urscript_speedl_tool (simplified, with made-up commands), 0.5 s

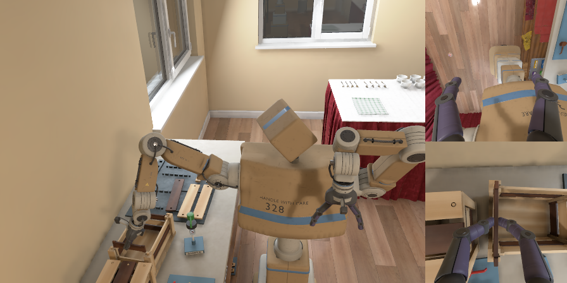R -415 1095 1063, -40 90 17, 27 -6 96, 0, tips 0 -9 145, 0 8 146. L 350 832 857, 0 100 0, -99 0 17, 126, tips 0 75 146, 0 -74 147. Base. Camera 1271, -3 50 86, 100 6 0

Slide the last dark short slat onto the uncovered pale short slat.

right: speedl(in_tool([-0.006, -0.002, 0.020, -0.02, 0.01, -0.01]), a=5)
right: rq_move(255)
right: set_thumb([0.000, 0.000, 0.000])
right: set_index([0.000, 0.000, 0.000])
left: speedl(in_tool([0.000, 0.000, 0.000, 0.00, 0.00, 0.00]), a=5)
left: rq_move(0)
left: set_thumb([0.000, 0.000, 0.000])
left: set_index([0.000, 0.000, 0.000])
set_base([0.000, 0.000, 0.000])
